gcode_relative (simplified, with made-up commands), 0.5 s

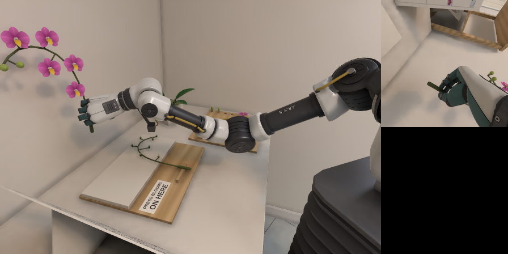R 661 -558 1035, 52 -75 -41, 83 56 1, 4, tips 15 36 124, 22 57 126, 4 53 125, -12 51 122, -27 52 109. Base. Camera 584 136 1333, -32 -83 -46, -94 35 2

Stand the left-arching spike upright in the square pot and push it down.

G91 G1 X0.3 Y1.0 Z0.3 A-0.3 B0.1 C0.0 S0.0
M100 (base) -2.0 -2.5 -0.1
